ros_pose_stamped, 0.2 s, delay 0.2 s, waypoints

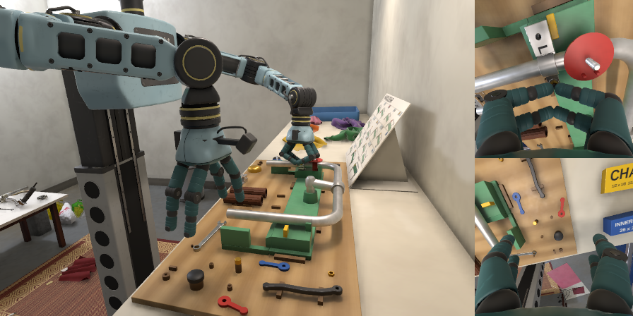R 397 -376 164, -1 0 -100, -26 -96 0, 112, tips 19 -66 131, 19 66 131, -19 66 131, -19 -66 131. L 483 151 72, -4 -11 -99, 95 -30 0, 0, tips 19 8 109, 19 -8 109, -19 -6 108, -19 6 108. Base. Camera 585 -776 364, -31 91 -26, 95 30 -6
right_pose: {position: {x: 0.3970, y: -0.3763, z: 0.1644}, orientation: {x: -0.991, y: 0.133, z: 0.003, w: 0.000}}
right_gripper: {position: 0.1117}
right_thumb: {thumb_x: 0.0186, thumb_y: -0.0659, thumb_z: 0.1311}
right_index: {index_x: 0.0186, index_y: 0.0659, index_z: 0.1311}
right_middle: {middle_x: -0.0186, middle_y: 0.0657, middle_z: 0.1312}
right_ring: {ring_x: -0.0186, ring_y: -0.0657, ring_z: 0.1312}
left_pose: {position: {x: 0.4833, y: 0.1506, z: 0.0720}, orientation: {x: 0.805, y: 0.591, z: -0.048, w: 0.035}}
left_gripper: {position: 0.0004}
left_thumb: {thumb_x: 0.0186, thumb_y: 0.0083, thumb_z: 0.1089}
left_index: {index_x: 0.0186, index_y: -0.0082, index_z: 0.1090}
left_middle: {middle_x: -0.0186, middle_y: -0.0063, middle_z: 0.1080}
left_ring: {ring_x: -0.0186, ring_y: 0.0062, ring_z: 0.1079}
base: {forward: 0.0000, left: 0.0000, turn_left: 0.000}

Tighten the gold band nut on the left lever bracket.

right_pose: {position: {x: 0.3967, y: -0.3766, z: 0.1648}, orientation: {x: -0.991, y: 0.134, z: 0.004, w: 0.000}}
right_thumb: {thumb_x: 0.0186, thumb_y: -0.0658, thumb_z: 0.1312}
right_index: {index_x: 0.0186, index_y: 0.0657, index_z: 0.1312}
left_pose: {position: {x: 0.4694, y: 0.1647, z: 0.0717}, orientation: {x: 0.993, y: 0.104, z: -0.062, w: 0.007}}
left_gripper: {position: 0.0000}
left_thumb: {thumb_x: 0.0186, thumb_y: 0.0023, thumb_z: 0.1050}
left_index: {index_x: 0.0186, index_y: -0.0002, index_z: 0.1030}
left_middle: {middle_x: -0.0186, middle_y: 0.0000, middle_z: 0.1036}
left_ring: {ring_x: -0.0186, ring_y: -0.0001, ring_z: 0.1036}
base: {forward: 0.0005, left: -0.0002, turn_left: 0.000}
